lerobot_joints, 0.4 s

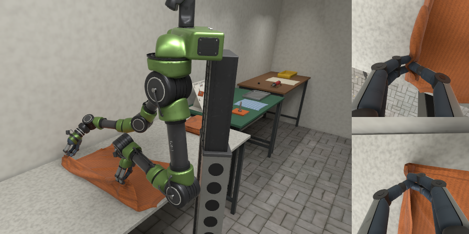R joints 15 22 65 55 -66 79, 700 -281 883, 42 7 -91, -39 -89 -24, 0, tips 0 -1 140, 12 2 142, -12 7 144. L joints -40 -18 125 27 -89 103, 306 6 924, 25 6 -97, -43 -89 -16, 0, tips 0 5 140, 12 -7 144, -12 -8 143. Torso joints 715. Base. Camera 36 1041 1670, 2 -93 -36, -100 -4 3
{"right_j1.pos": 15.5, "right_j2.pos": 22.2, "right_j3.pos": 65.0, "right_j4.pos": 55.5, "right_j5.pos": -66.0, "right_j6.pos": 78.5, "right_grip.pos": 0, "right_thumb_x.pos": 0.0, "right_thumb_y.pos": -0.8, "right_thumb_z.pos": 139.8, "right_index_x.pos": 11.5, "right_index_y.pos": 1.6, "right_index_z.pos": 142.4, "right_middle_x.pos": -11.5, "right_middle_y.pos": 6.5, "right_middle_z.pos": 144.0, "left_j1.pos": -39.7, "left_j2.pos": -18.1, "left_j3.pos": 125.0, "left_j4.pos": 27.3, "left_j5.pos": -89.1, "left_j6.pos": 102.8, "left_grip.pos": 0, "left_thumb_x.pos": 0.0, "left_thumb_y.pos": 5.1, "left_thumb_z.pos": 140.1, "left_index_x.pos": 11.5, "left_index_y.pos": -7.3, "left_index_z.pos": 143.7, "left_middle_x.pos": -11.5, "left_middle_y.pos": -7.8, "left_middle_z.pos": 143.2, "t1.pos": 714.5, "forward.pos": 0.0, "left.pos": 0.0, "turn_left.pos": 0.0}

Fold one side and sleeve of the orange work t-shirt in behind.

{"right_j1.pos": 19.7, "right_j2.pos": 21.0, "right_j3.pos": 65.3, "right_j4.pos": 60.3, "right_j5.pos": -69.3, "right_j6.pos": 75.0, "right_grip.pos": 0, "right_thumb_x.pos": 0.0, "right_thumb_y.pos": 18.8, "right_thumb_z.pos": 126.8, "right_index_x.pos": 11.5, "right_index_y.pos": -13.1, "right_index_z.pos": 134.3, "right_middle_x.pos": -11.5, "right_middle_y.pos": -13.2, "right_middle_z.pos": 133.8, "left_j1.pos": -51.9, "left_j2.pos": -16.0, "left_j3.pos": 123.2, "left_j4.pos": 21.1, "left_j5.pos": -85.8, "left_j6.pos": 113.6, "left_grip.pos": 0, "left_thumb_x.pos": 0.0, "left_thumb_y.pos": -15.0, "left_thumb_z.pos": 127.7, "left_index_x.pos": 11.5, "left_index_y.pos": 10.9, "left_index_z.pos": 134.6, "left_middle_x.pos": -11.5, "left_middle_y.pos": 9.5, "left_middle_z.pos": 135.2, "t1.pos": 714.6, "forward.pos": 0.0, "left.pos": 0.0, "turn_left.pos": 0.0}
